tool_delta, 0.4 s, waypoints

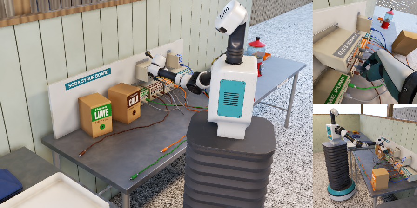R 9 846 2093, -35 89 29, 64 0 77, 3, tips 16 34 124, 16 60 125, 7 45 62, -10 43 56, -22 42 51. Base. Camera 1053, 0 44 90, 100 -1 0

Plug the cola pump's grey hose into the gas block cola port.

R509498505500493499497t500513496i502487495m500500500r500499500l500500500 B500500500
